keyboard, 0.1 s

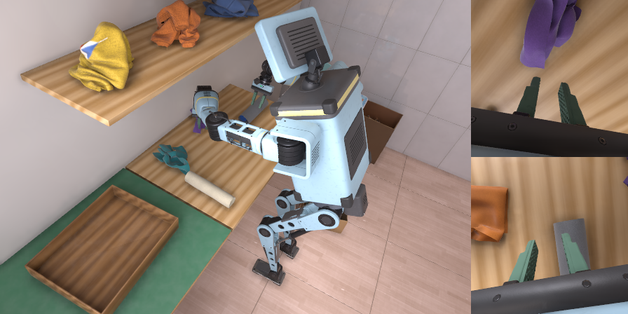R 221 1016 1472, -21 93 -31, -89 -5 46, 37. L -60 1091 1337, 1 100 -1, 100 -1 1, 28. Base. Camera 1149, 7 69 72, 99 -10 0

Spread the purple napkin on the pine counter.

L> a6 f3 w1 e2
